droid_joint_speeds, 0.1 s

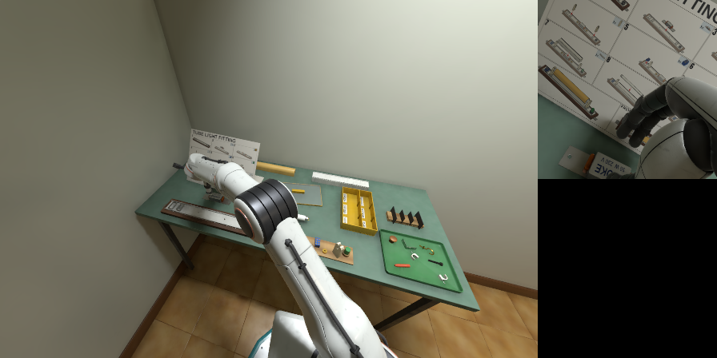R joints -51 49 65 -51 50 70, 633 584 84, 2 18 -98, 100 -10 0, 48, tips 21 32 177, 34 101 178, 9 101 178, -14 57 94, -30 55 85. Torso joints 478. Base. Camera 24 176 752, 73 15 -67, 20 -98 0

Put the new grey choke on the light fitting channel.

[-0.03, 0.09, 0.11, -0.10, -0.16, 0.25, 0.65, 0.000, 0.000, 0.000, 0.000, 0.000, 0.000, 0.000, 0.000, 0.000, 0.000, 0.000, 0.000, 0.000, 0.000, 0.000, -0.001, 0.000, 0.000, 0.00]
